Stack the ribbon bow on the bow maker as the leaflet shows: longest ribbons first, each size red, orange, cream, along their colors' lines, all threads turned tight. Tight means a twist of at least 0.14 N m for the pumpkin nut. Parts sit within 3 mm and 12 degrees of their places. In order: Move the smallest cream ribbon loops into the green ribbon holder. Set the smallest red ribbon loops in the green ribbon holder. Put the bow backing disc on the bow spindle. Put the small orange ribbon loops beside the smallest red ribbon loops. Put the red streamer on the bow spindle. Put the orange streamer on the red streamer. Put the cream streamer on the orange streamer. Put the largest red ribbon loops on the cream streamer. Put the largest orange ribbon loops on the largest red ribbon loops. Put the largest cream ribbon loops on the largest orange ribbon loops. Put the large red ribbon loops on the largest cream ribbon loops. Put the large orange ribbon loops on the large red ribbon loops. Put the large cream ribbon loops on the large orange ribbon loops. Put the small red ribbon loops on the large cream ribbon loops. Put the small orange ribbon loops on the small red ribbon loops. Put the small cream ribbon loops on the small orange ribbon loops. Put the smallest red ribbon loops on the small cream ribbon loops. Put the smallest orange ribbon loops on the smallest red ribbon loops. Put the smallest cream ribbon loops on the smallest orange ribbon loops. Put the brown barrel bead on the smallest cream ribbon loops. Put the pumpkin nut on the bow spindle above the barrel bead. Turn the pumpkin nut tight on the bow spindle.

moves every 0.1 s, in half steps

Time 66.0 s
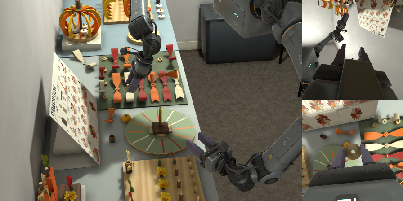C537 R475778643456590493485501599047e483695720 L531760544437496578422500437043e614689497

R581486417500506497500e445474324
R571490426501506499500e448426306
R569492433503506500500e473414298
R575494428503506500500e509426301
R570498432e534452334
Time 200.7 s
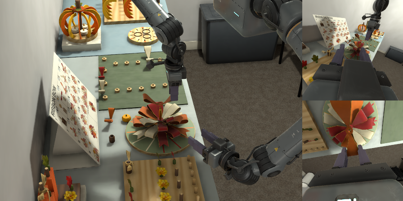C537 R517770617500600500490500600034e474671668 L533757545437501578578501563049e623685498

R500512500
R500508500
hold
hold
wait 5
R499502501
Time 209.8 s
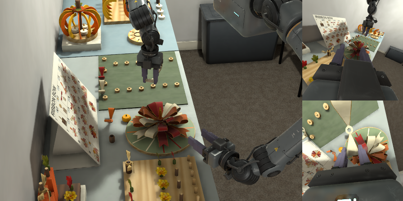C537 R495772646500600500596500473034e473674710 L533757545437501578578501563049e623685498

R516490382500516500500e481492371
R513492382500516500500e491482369
R511494383500514500500e502486378
R510496387500510500500e512500393
R508498405499508499500e516504417
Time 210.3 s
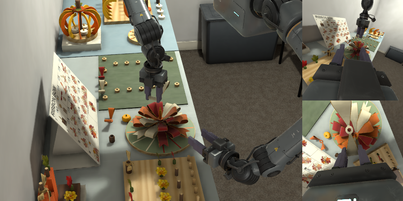C537 R499770611500600500592500460034e472672675 L533757545437501578578501563049e623685499

R505500432
R501502460
R499510484499500501500
R499512499
R500510503
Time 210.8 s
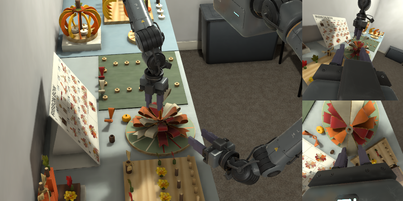C537 R499772604500600499591500459034e475674666 L533757545437501578578501563049e623685498

R500506500
hold
hold
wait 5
R499504501
R499510501
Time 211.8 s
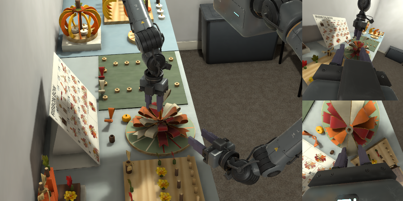C537 R499774604500600500591500459034e475675666 L533757545437501578578501563049e623685498

R500516500
R500522500
R500526500
R501530501
R501538501
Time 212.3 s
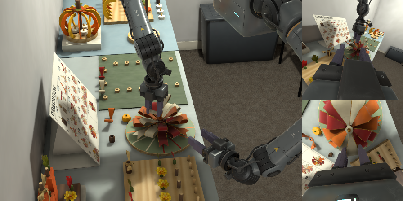C537 R499780604500600500591500459034e476679666 L533757545437501578578501563049e623685498

R500542500
R500538500
R500526500500498503500
R501514501
R500504503500500500500
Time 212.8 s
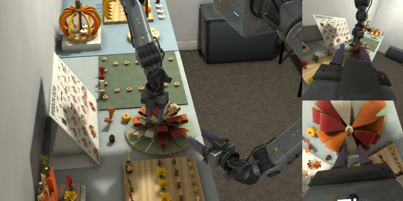C537 R499788603499600499591501459034e478684665 L533757545437501578578501563049e623685498

R499500501
hold
R500500500500500500510
R500500500500500500508
hold
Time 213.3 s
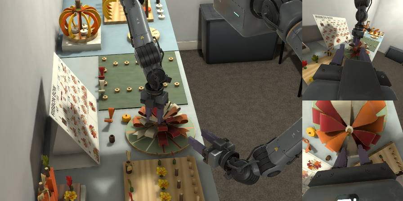C537 R499788604500600499591500459035e478684665 L533757545437501578578501563049e623685498

hold
R500496500
R499478501e494480500
R494460508
R477458537499498501500
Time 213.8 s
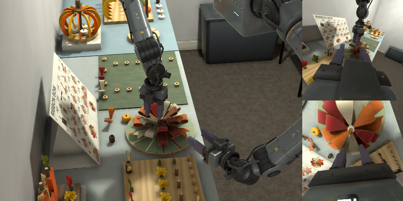C537 R498782605499600499591500459042e476680666 L533757545437501578578501563049e623685499

R459466571497496503500
R447480590491492503500
R441494596486488505500e482474634
R441500598484486507500e495472639
R441498596483486505500
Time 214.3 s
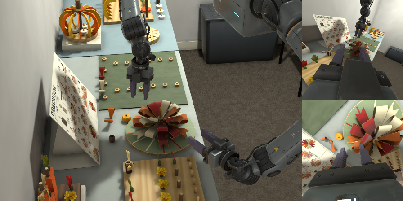C537 R482778631495599487595500469042e471673698 L533757545437501578578501563049e623685498

R441498596483484505500
R441500598483484505500
R441500598481486504500
R441500596481486504500e555482612
R443500597481484504500
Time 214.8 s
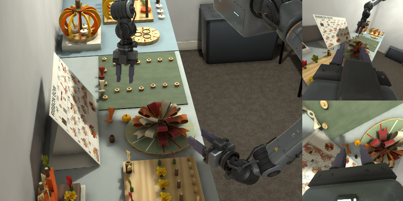C537 R466778658495595470598500483042e483668735 L533757545437501578578501563049e623685498

R441498596481484504500
R441500598481484504500
R443500597482484501500
R444498596482484501500
R443502594482486501500
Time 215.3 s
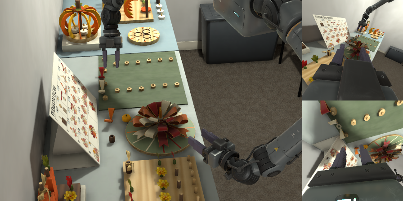C537 R450778685499588452600500498042e497667752 L533757545437501578578501563049e623685498

R444518593482486501500
R450536587482486501500
R458556575486488499500
R464568561489490500500
R476560542492494500500
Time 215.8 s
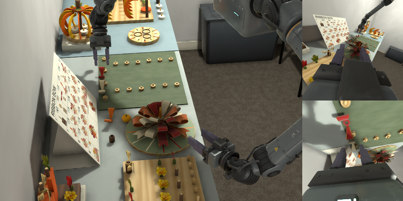C537 R438791706506580440600500510042e492676746 L533757545437501578578501563049e623685499

R486544526497498500500
R492522512
hold
R499500501
hold
hold
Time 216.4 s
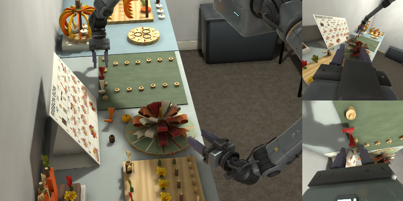C537 R437795709506580440600500510042e491682741 L533757545437501578578501563049e623685499

R500512489
R502526479500502500500
R502532473
R501528477
R501524480
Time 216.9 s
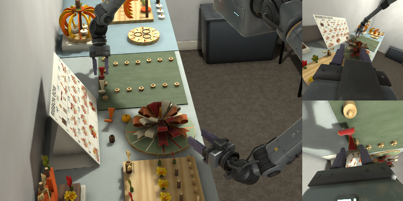C537 R437802703506580440600500509042e490687738 L533757545437501578578501563049e623685498

R501520486
R502512493500502500500
hold
hold
R500500500
R500500500500500500493
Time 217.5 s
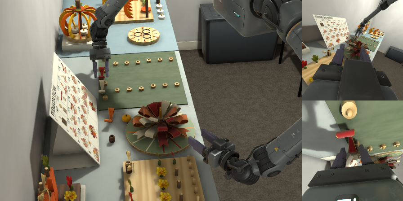C537 R437804702505580440600500508042e490689736 L533757545437501578578501563049e623685499

R500500500
hold
hold
R500500500500500500493
hold
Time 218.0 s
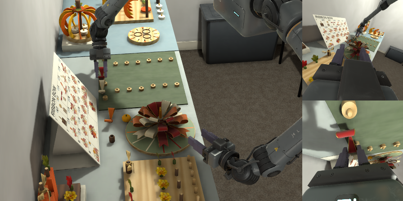C537 R437804702505580440600500508029e490689736 L533757545437501578578501563049e623685499

R500500500500500500493
hold
R500500500500500500493
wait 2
R500478500
R503452494
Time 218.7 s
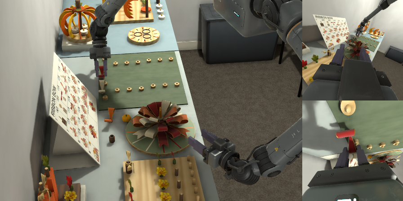C537 R437801701505580440600500508028e490688738 L533757545437501578578501563049e623685498

R516432477
R534424452
R551434428e520444542
R560450414
R567464405
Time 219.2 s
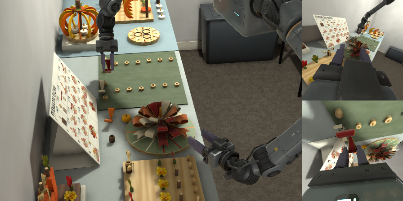C537 R447785687504580440600500508028e495673749 L533757545437501578578501563049e623685499

R570472405500498500500
R570476405
R569476403
R569476403e486502485
R567476405e478502477
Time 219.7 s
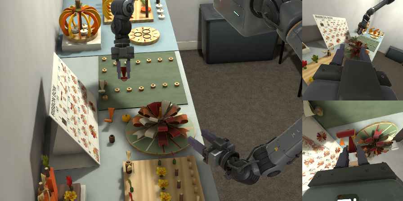C537 R469777657505580440600500509028e495672750 L533757545437501578578501563049e623685499

R567476405e474504472
R569476403
R569478403499498499500
R570482405
R569484403
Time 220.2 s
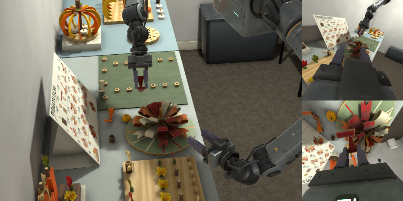C537 R486771633506580440600500510028e487676739 L533757545437501578578501563049e623685498

R569488403e460526422
R566492406e461524414
R563496412e468526413
R550498434
R533502456
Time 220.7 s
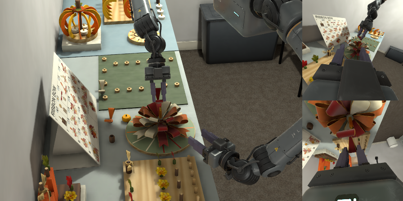C537 R504770607506580440600500510028e478683717 L533757545437501578578501563049e623685498

R513508479
R503510494
R501510501
R500508500
hold
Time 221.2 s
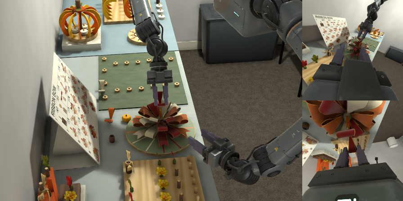C537 R505772606506580440600500510028e477686714 L533757545437501578578501563049e623685499

hold
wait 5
R500500503
R500500506
hold
hold
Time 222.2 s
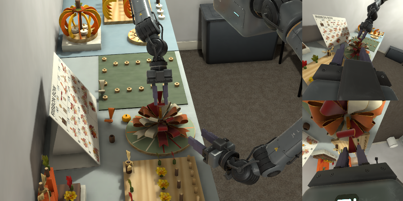C537 R505772606506580440600500510028e478686714 L533757545437501578578501563049e623685498

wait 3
R499502501
R499504501
R500508500
R500510500
R500510500
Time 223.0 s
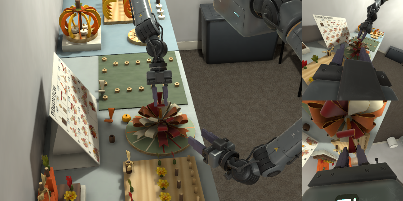C537 R505773606506580440600500510028e478687714 L533757545437501578578501563049e623685498

R500508500
hold
hold
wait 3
R501500499
R502502496
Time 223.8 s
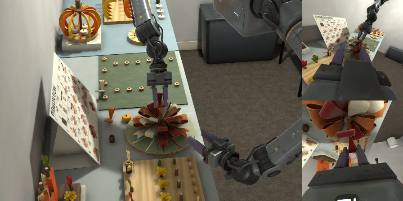C537 R505774606506580440600500510028e478687714 L533757545437501578578501563049e623685498

R500508497
R500516500
R501518501
R500516500
hold
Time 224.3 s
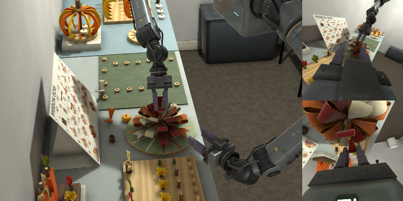C537 R505778606506580440600500510028e479690713 L533757545437501578578501563049e623685498

R500504500
hold
hold
hold
R500516500
R500532500e502512490
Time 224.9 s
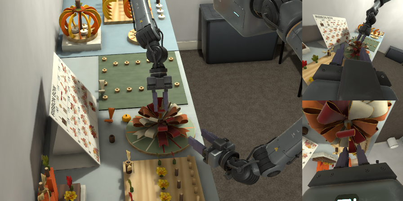C537 R505780606506580440600500510028e479691713 L533757545437501578578501563049e623685498

R500534500
R500524500
R501514501
hold
R499500501
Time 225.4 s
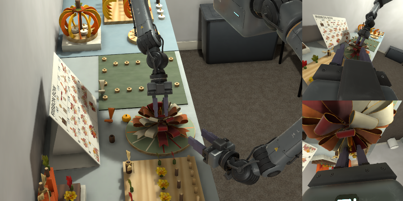C537 R505786606506580440600500510028e480693711 L533757545437501578578501563049e623685498

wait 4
R499498501501500501500
hold
hold
hold
R500500500500500500513
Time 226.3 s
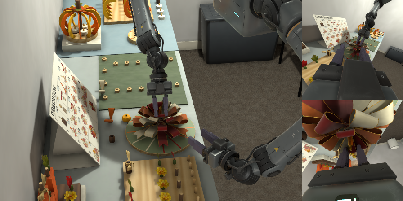C537 R505785606506580440600500510028e480693712 L533757545437501578578501563049e623685498

hold
hold
hold
hold
hold
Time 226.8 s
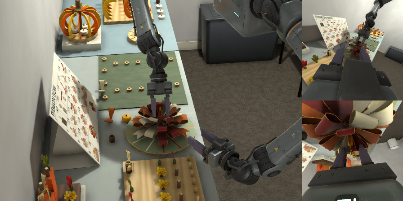C537 R505785606506580440600500510041e480693712 L533757545437501578578501563049e623685498

R499490501
R499472501
R480460505503500500500
R447462514508502500500
R417474525520506501500e480448494
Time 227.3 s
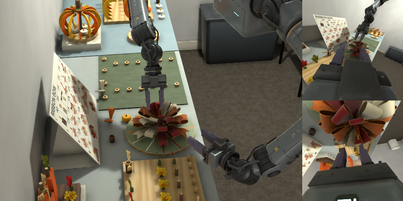C537 R500778608505582442600500509041e478687714 L533757545437501578578501563049e623685498

R400490533531510501500e476446471
R394498533537512501500e476452457
R394504536540512501500e479462445
R395516537540512501500e483470434
R398530535541512500500
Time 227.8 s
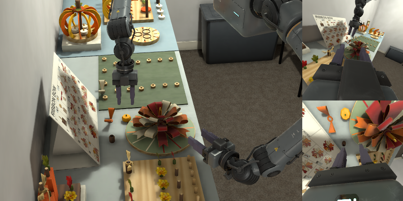C537 R471778618499596472600500498041e472675702 L533757545437501578578501563049e623685498

R407544532540512499500
R423556528534510498500
R443556523526508498500
R463546516516504499500
R479528506
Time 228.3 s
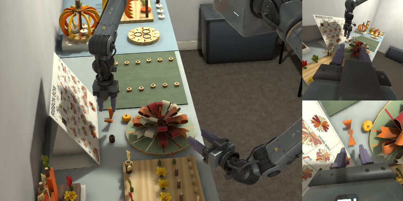C537 R451792625500600500599500490041e473680682 L533757545437501578578501563049e623685499

R491512503
R499504501501500501500
hold
hold
hold
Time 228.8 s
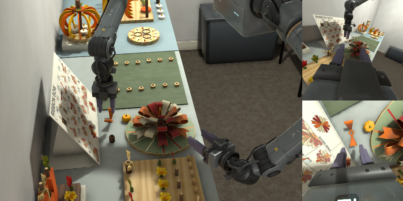C537 R450793625500600501599500490041e473681681 L533757545437501578578501563049e623685498

R499516490
R499532479
R501542477
R499544484
R499538493
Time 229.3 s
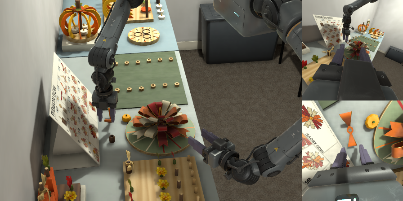C537 R450803621500600501599500490041e476687673 L533757545437501578578501563049e623685498

R500530497
R500516500
hold
hold
R500500500499500499493
hold
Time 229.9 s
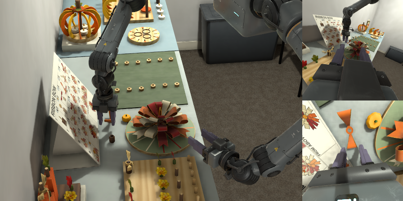C537 R450806621500600500599500490041e478690672 L533757545437501578578501563049e623685499

hold
R500500500500500500493
hold
R500500500500500500493
hold
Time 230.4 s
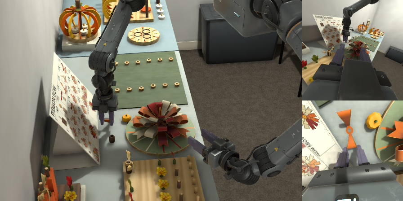C537 R450806621501600500599499490028e478690672 L533757545437501578578501563049e623685498

hold
hold
R500500500500500500493
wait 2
R500478500e490480507
R506456500500498500500e482464519
R523434498500490500500e478452529
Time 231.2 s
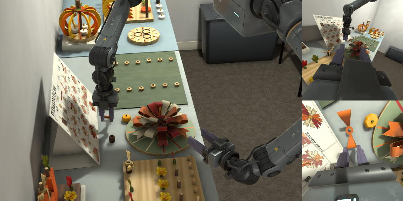C537 R451799621500600500600500492027e476686674 L533757545437501578578501563049e623685498

R547424492500480500500
R567424490500462500500
R581430487500446500500
R590438485501440499500
R595446485501440499500e495456488
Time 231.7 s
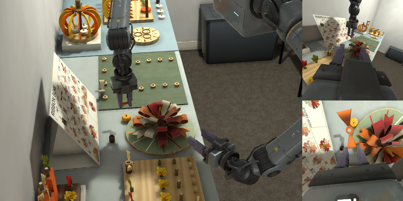C537 R472779617500600500593500536027e471672680 L533757545437501578578501563049e623685498

R598454485501440499500e498460483
R601460485501440499500e502472470
R604468482500440500500e506480462
R607476483499440499500e509482454
R604486485500444497500e512488448
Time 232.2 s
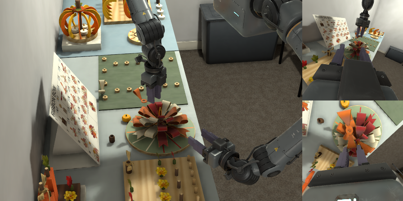C537 R501770613500600500558500581027e472664671 L533757545437501578578501563049e623685499

R595494485500452500500
R574498488500470500500
R550500492500488500500
R524506497
R507512499
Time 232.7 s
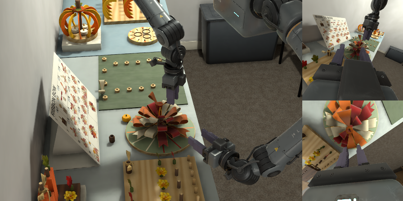C537 R516770610500600500541500591027e476665660 L533757545437501578578501563049e623685498

R500512500
R499508499
hold
hold
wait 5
R500504500
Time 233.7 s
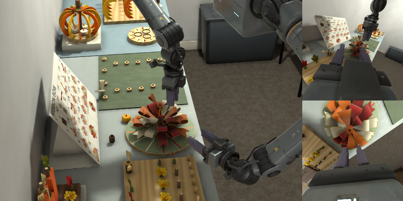C537 R516772610500600500542500591027e476666660 L533757545437501578578501563049e623685498

R501510499
R501516499
R500522500
R500524500
R501526501
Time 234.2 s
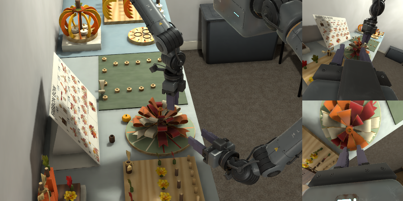C537 R516777610500600500542500591027e476670659 L533757545437501578578501563049e623685498

R499530501500496497500
R500532503499494496500
R500528503497496494500
R500522503499496496500
R500512500499498499500
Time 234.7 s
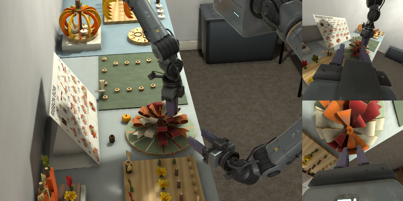C537 R516785611504600499538500593027e477675661 L533757545437501578578501563049e623685498

R500504500
hold
hold
R500500500500500500513
hold
hold
